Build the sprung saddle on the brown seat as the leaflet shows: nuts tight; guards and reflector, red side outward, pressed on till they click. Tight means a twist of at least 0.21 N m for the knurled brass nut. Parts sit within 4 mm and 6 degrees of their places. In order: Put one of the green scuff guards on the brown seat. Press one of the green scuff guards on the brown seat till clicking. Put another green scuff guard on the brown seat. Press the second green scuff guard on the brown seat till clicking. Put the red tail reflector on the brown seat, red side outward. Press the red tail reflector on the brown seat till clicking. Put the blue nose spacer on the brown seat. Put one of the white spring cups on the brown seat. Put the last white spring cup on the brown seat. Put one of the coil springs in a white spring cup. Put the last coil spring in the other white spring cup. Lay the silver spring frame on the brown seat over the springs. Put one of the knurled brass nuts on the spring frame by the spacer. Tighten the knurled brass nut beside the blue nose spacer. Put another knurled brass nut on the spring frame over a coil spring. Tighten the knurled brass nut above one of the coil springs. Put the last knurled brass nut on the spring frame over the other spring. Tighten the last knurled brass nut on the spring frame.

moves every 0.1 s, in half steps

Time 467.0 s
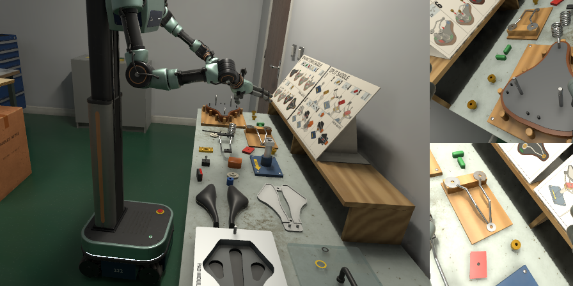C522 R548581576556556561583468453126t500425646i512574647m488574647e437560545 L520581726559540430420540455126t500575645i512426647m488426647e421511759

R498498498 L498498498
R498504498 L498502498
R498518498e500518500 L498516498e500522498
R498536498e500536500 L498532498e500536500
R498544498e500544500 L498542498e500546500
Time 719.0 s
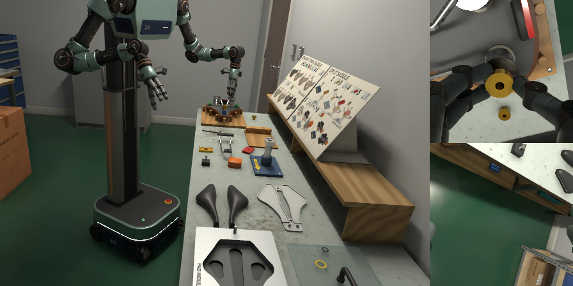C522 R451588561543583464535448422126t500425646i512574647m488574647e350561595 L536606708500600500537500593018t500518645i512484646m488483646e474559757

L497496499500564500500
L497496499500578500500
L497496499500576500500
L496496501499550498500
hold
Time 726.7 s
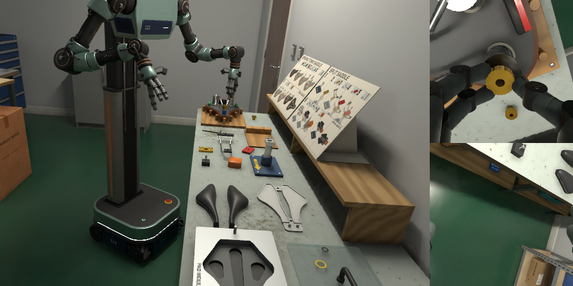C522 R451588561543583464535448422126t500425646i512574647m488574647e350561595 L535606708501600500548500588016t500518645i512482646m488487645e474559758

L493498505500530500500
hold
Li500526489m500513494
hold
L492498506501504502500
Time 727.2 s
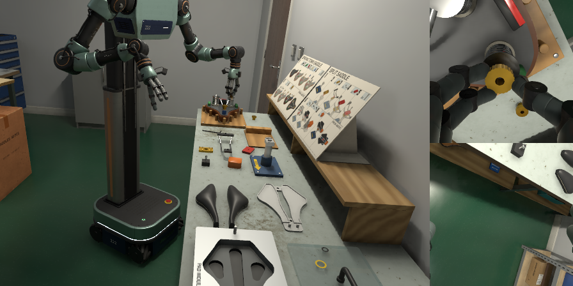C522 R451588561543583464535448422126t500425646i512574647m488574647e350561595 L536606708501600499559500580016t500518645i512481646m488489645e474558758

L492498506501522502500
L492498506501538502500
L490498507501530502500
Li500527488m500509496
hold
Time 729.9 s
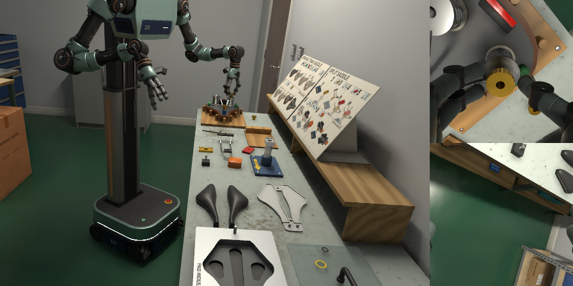C522 R451588561543583464535448422126t500425646i512574647m488574647e350561595 L535606708500600500573500568032t500525646i512476647m488476646e474558758

L498492501499460498500
L498496501500422500500
L498498501501402502500
L498498501500396500500
L498498501500396500500
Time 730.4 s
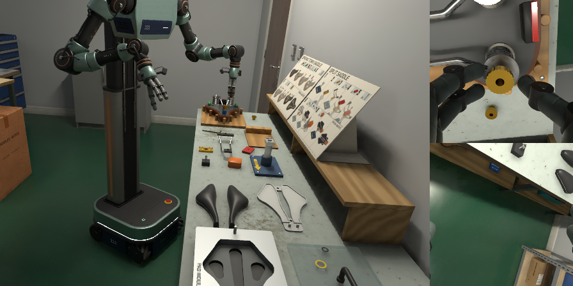C522 R451588561543583464535448422126t500425646i512574647m488574647e350561595 L535605708500600500507500600032t500525646i512476647m488476646e474558759

L497498499500398500500
L497498499500400500500
L498498501500404500500
L498498501500438500500
hold
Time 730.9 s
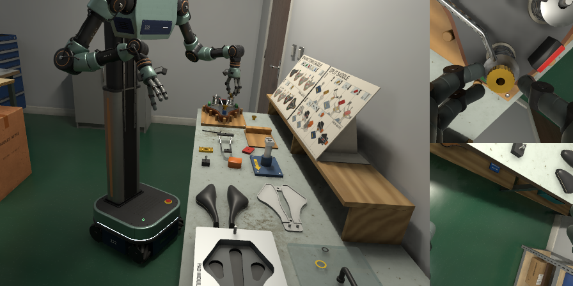C522 R451588561543583464535448422126t500425646i512574647m488574647e350561595 L535605708500600500438500578032t500525646i512476647m488476646e474558759

hold
hold
L496502501t500494500i500505500m500505500
L494506499
L494506499t500494500i500505500m500505500
Lt500499500i500505500m500505500
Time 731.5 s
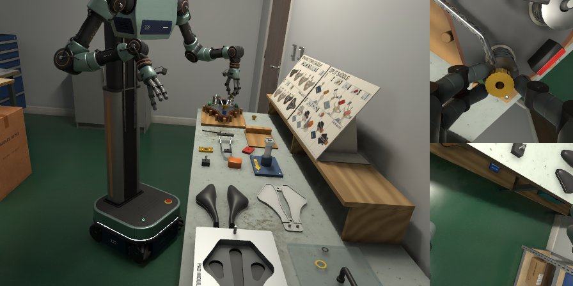C522 R451588561543583464535448422126t500425646i512574647m488574647e350561595 L534606708500600500438500579023t500520646i512481647m488480647e474559758

Li500505500m500499500
Lt500494498i500504499m500503499
Lt500482493i500511496m500512496
L497498499500504500500t500477490i500515494m500516494
L497498499500532500500
L499498498500564500500i500515494m500516494
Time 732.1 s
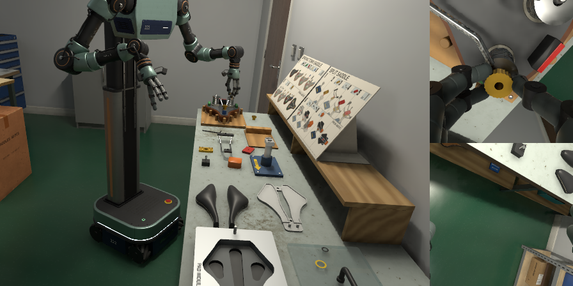C522 R451588561543583464535448422126t500425646i512574647m488574647e350561595 L534606708500600500451500587018t500518645i512483647m488482646e473559758

L499498498500580500500t500477489i500517492m500518493
L497496499500576500500t500475488i500520492m500518493
L497496499499548498500t500472485i500522490m500520492
L494498499500518500500
Lm500518493
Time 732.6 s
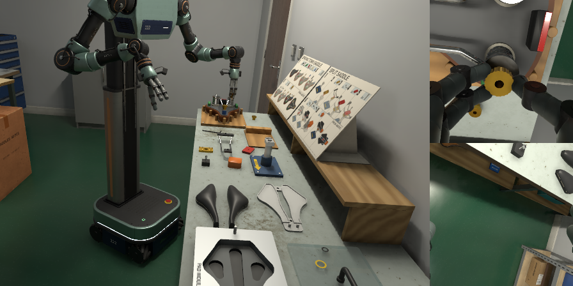C522 R451588561543583464535448422126t500425646i512574647m488574647e350561595 L535606708500600500492500600017t500517645i512482646m488485646e474559758

L492496498500502500500t500473486i500523490
hold
L492496498500504500500
L493498497500522500500
L493498497500538500500
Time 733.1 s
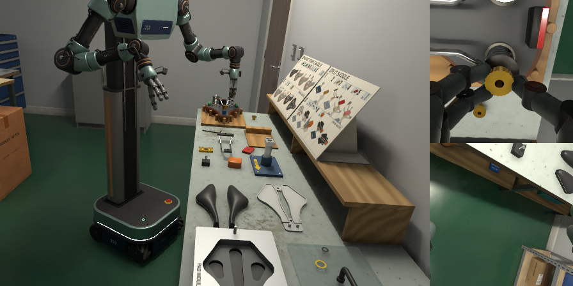C522 R451588561543583464535448422126t500425646i512574647m488574647e350561595 L535606708501600500502500600017t500517645i512482647m488486646e474559758

L492496498501530502500
hold
L490498500i500525489m500515493
hold
L490498500498506501500
L490498500498524501500
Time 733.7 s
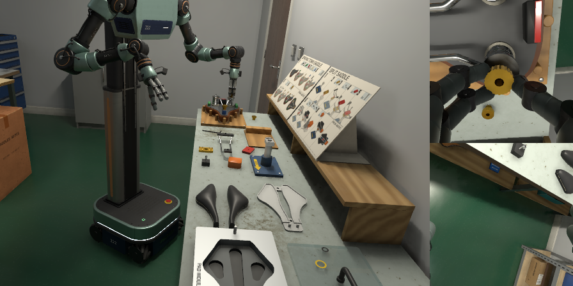C522 R451588561543583464535448422126t500425646i512574647m488574647e350561595 L535606708501600500512500599016t500517645i512481647m488487645e474558758

L490500500500538500500
L488500501501530502500i500526488m500512494
Li500527488m500510496
L487498502501504502500
hold
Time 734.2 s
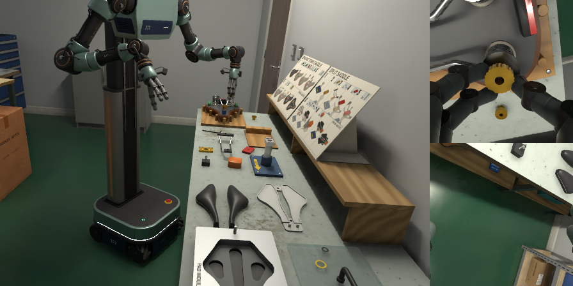C522 R451588561543583464535448422126t500425646i512574647m488574647e350561595 L536606708500600499530500595015t500517645i512480647m488490644e474558758

hold
Lt500479491i500521492m500506498
Lt500493497i500508498m500502499
Lt500501500i500499500m500499500
Lt500502500i500498500m500498500
L488500503t500502500i500497500m500497500
Lt500502499i500495500m500497499
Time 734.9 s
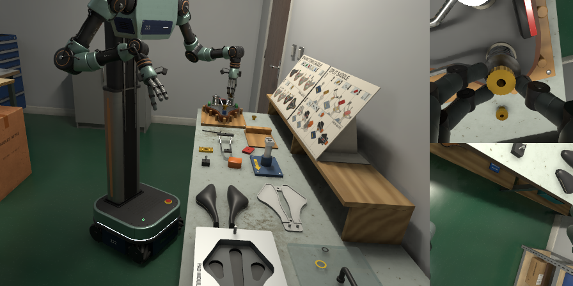C522 R451588561543583464535448422126t500425646i512574647m488574647e350561595 L535606708500600500531500595023t500521645i512478647m488485645e474558758

Lt500504500i500497500m500492500
Lt500504500m500490501
Lm500491501
Lt500501500m500496501
Lm500500501
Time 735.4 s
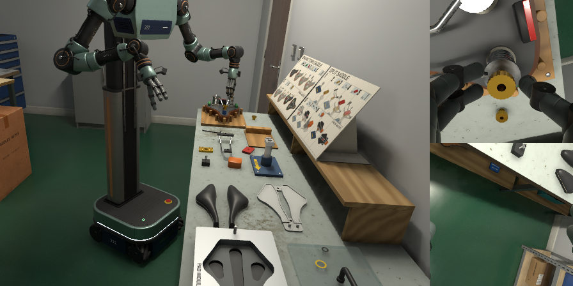C522 R451588561543583464535448422126t500425646i512574647m488574647e350561595 L534606708500600500531500595034t500526645i512476647m488474646e473559758

hold
Lm500501500
hold
hold
L500474500499498498500
L503454498501490497500
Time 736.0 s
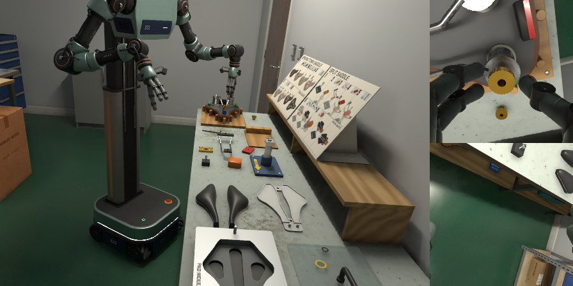C522 R451588561543583464535448422126t500425646i512574647m488574647e350561595 L534603708501600500530500595033t500526645i512476647m488476647e474558759

L517458496499468491500
L529476492495444486500
L535488491492434484500
L535494488492432484500
L537498490490430485500
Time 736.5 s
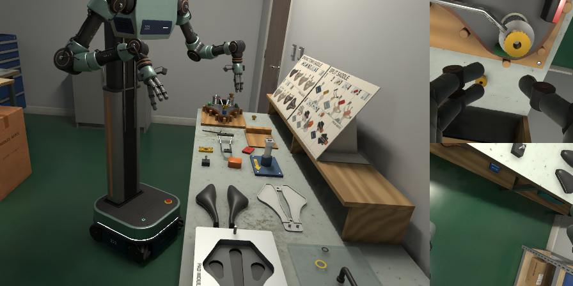C522 R451588561543583464535448422126t500425646i512574647m488574647e350561595 L543598705514599498477505597033t500526645i512476647m488476647e477557759

L538502488487428487500
L541506489486426490500
L543512488487426495500
L541518489486426500500
L543522488486426505500
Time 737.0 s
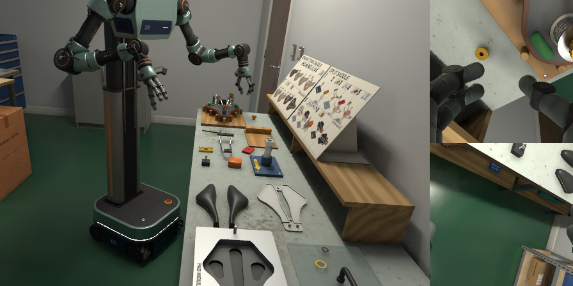C522 R451588561543583464535448422126t500425646i512574647m488574647e350561595 L555602702519598498422517560033t500526645i512476647m488476647e480561749

L541526489488428508500
L541530489489428512500
L541532489491430516500
L541536489494430516500
L539546490499432516500
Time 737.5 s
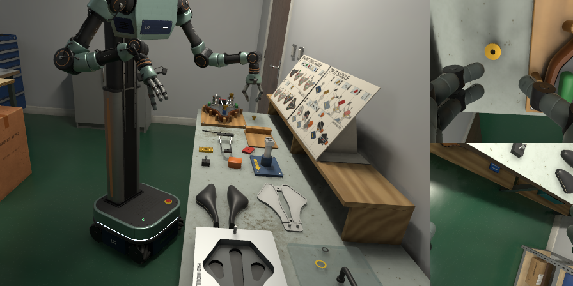C522 R451588561543583464535448422126t500425646i512574647m488574647e350561595 L566611699507600499400507498033t500526645i512476647m488476647e489562734

L535554491500438514500
L523556494500460510500
L509552499499482503500
L501532502500494500500
hold
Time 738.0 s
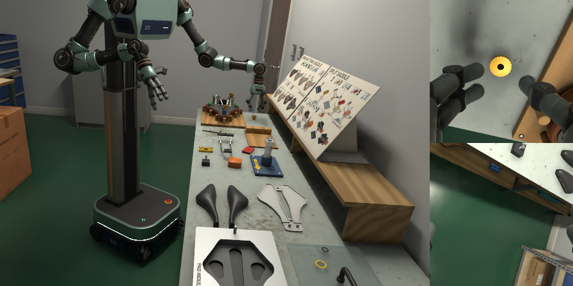C522 R451588561543583464535448422126t500425646i512574647m488574647e350561595 L571624698500600500404500472033t500526645i512476647m488476647e495560724

hold
hold
L497512499t500501500i500499500m500499500
L497528499
L497538499
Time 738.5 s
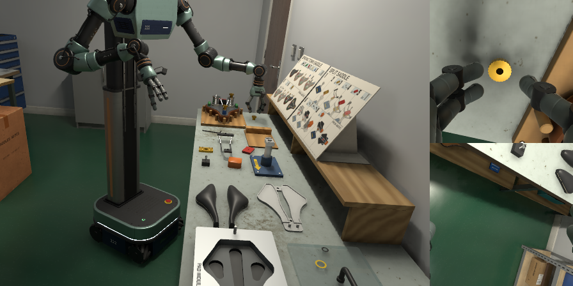C522 R451588561543583464535448422126t500425646i512574647m488574647e350561595 L571628698500600500404500473035t500526645i512475647m488475647e495560723

L498536501
L498532501
L498526501
L498514501
hold
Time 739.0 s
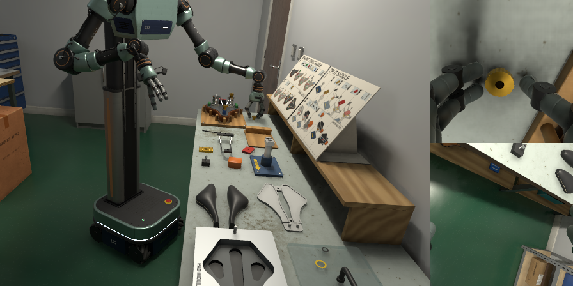C522 R451588561543583464535448422126t500425646i512574647m488574647e350561595 L571635698500600500404500473035t500527645i512475647m488475647e496560721

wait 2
Lt500496500i500505500m500504500
Li500506500m500505500
Lt500495500i500506500m500505500
Lt500496500i500506500m500505500
Lt500496500i500506500m500505500
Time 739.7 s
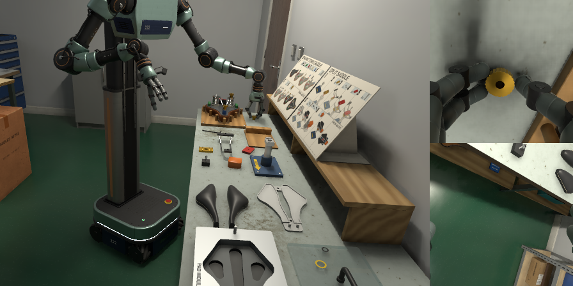C522 R451588561543583464535448422126t500425646i512574647m488574647e350561595 L571635698500600500404500473024t500521645i512481647m488480647e496560721

Lt500498500i500501499m500505500
Li500503499m500501500
L497498499t500493497i500506497m500504498
Lt500490496i500509497m500506497
Li500508498
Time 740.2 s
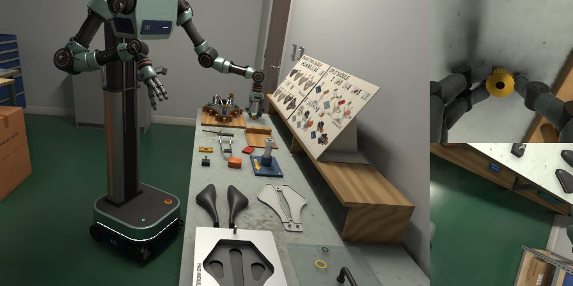C522 R451588561543583464535448422126t500425646i512574647m488574647e350561595 L571635698500600500404500473020t500520645i512483646m488482646e496560721

Lm500506498
hold
hold
L498482501
L498464501
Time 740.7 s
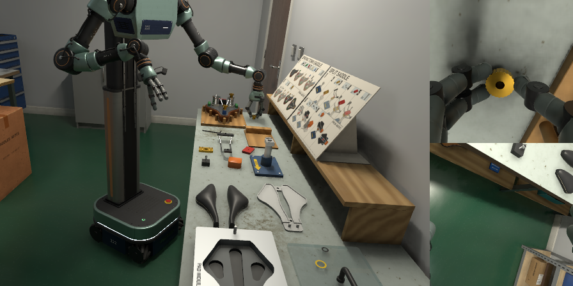C522 R451588561543583464535448422126t500425646i512574647m488574647e350561595 L571632698500600500404500473020t500520645i512483647m488482646e496560721

L497440502502498499500
L491424501499494498500
L470414506498478497500i500508497m500507498
L448416509499460496500t500490497i500509497m500508498
L427420514498444494500t500489496i500510496m500509497
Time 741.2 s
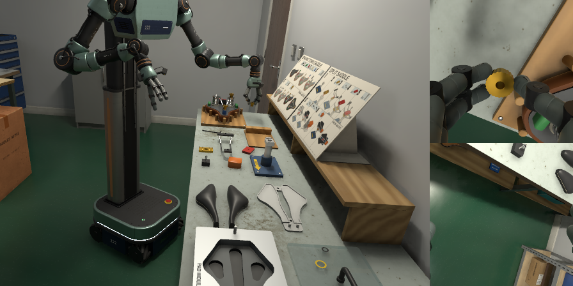C522 R451588561543583464535448422126t500425646i512574647m488574647e350561595 L563612699504600500411503454020t500520645i512483647m488482646e490562731

L415428514494436492500t500488496
L408432514493430493500m500509497
L408436514493428497500
L406442515493424500500
L404450515492424503500
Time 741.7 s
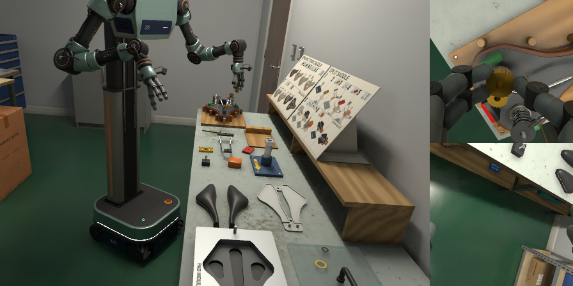C522 R451588561543583464535448422126t500425646i512574647m488574647e350561595 L540596703510600499457503410019t500519645i512484646m488483646e478560753

L404458515495424506500
L404466515495422511500
L406474515496424512500
L411484515498426511500
L435514511498446508500
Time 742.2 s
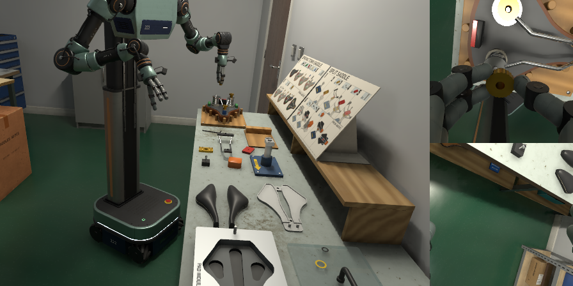C522 R451588561543583464535448422126t500425646i512574647m488574647e350561595 L516589707503600500522500403019t500519645i512484646m488483646e474547772

L461542507499468506500
L483554504
L496550501499496503500
L497530499
hold
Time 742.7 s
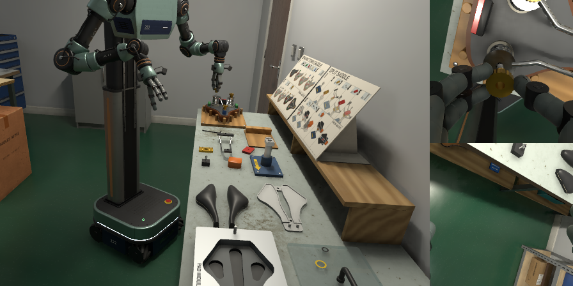C522 R451588561543583464535448422126t500425646i512574647m488574647e350561595 L512601707500600500532500405019t500519645i512484646m488483646e464553770

hold
hold
L501506502
L503512501
L500514500
L498514501
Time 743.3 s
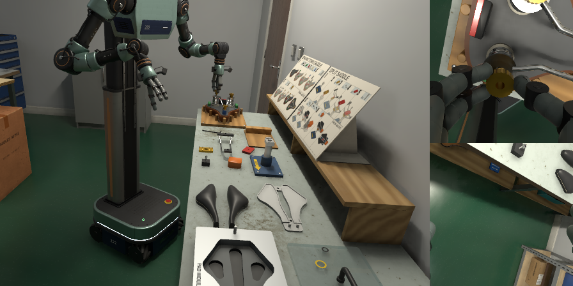C522 R451588561543583464535448422126t500425646i512574647m488574647e350561595 L513603707500600500532500405019t500519645i512484646m488483646e463554768

L498514501502500499500
L498512501
L500506500
hold
hold
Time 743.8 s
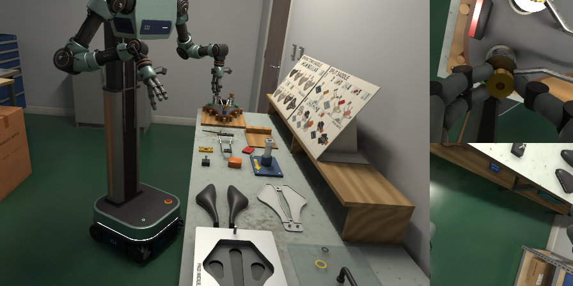C522 R451588561543583464535448422126t500425646i512574647m488574647e350561595 L513605707500600501532500405019t500519645i512484646m488483646e460556766

L501500502500546500500
L501500502500592500500
L501500502500614500500
L501500502500614500500
L501500502500616500500
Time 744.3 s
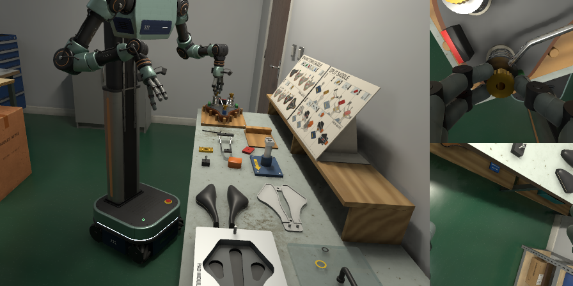C522 R451588561543583464535448422126t500425646i512574647m488574647e350561595 L512605707500600500450500413019t500520645i512484646m488483646e461556767

L501500502500616500500
L501500502502616499500i500508498
L501500502502618499500
L501500502500618500500
L501500502500614500500
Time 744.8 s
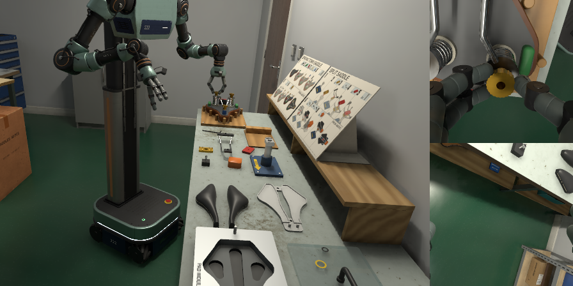C522 R451588561543583464535448422126t500425646i512574647m488574647e350561595 L512605707501600500400501500019t500520645i512484647m488483646e460556767

L503502501500614500500
L502500499501616502500
L502500499500616500500
L502502499500616500500
L500500500502616499500
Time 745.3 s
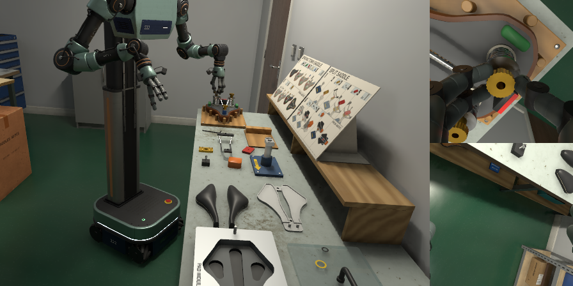C522 R451588561543583464535448422126t500425646i512574647m488574647e350561595 L512605707500600500450500586019t500520645i512484647m488483646e461556767

L500500500502614499500
L500500500500618500500
L502500499501616502500
L500502500501614502500
L500500500500612500500
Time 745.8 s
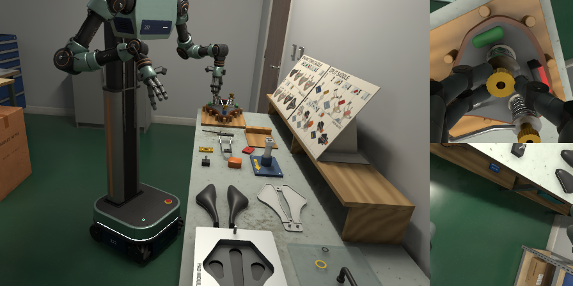C522 R451588561543583464535448422126t500425646i512574647m488574647e350561595 L513605707500600500551500586019t500520645i512484647m488483646e461556766

L500500500500614500500
L499500498500616500500
L499500498500612500500
L500500500500614500500
L500500500502614499500
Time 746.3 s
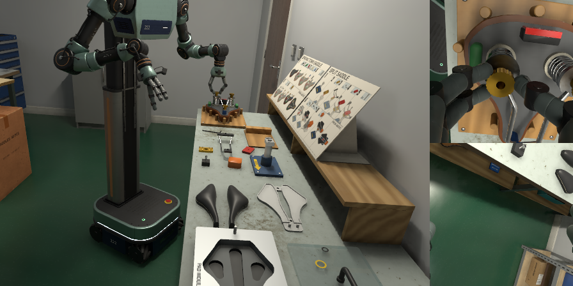C522 R451588561543583464535448422126t500425646i512574647m488574647e350561595 L513605707500600500600500499019t500520645i512484647m488483646e461556767

L500500500502616499500
L499500498500614500500
L498502501500580500500
L498502501500538500500
hold
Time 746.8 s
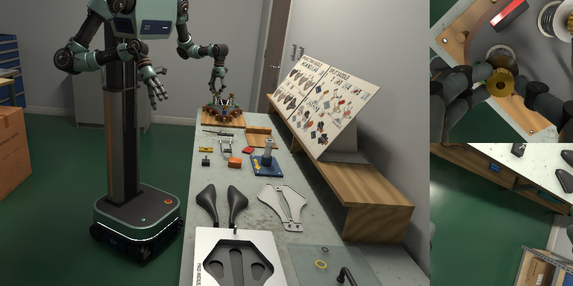C522 R451588561543583464535448422126t500425646i512574647m488574647e350561595 L513606707501600500576500435019t500520645i512484647m488483646e460556767

hold
Lm500507498
Lt500495498i500504499m500503499
L498500501t500501500i500499500m500499500
Lt500502500i500498500m500498500
Lt500503500i500497500m500497500
Lt500503500i500496500m500496500
Lm500497500
Lt500501500i500496500
Lm500498500
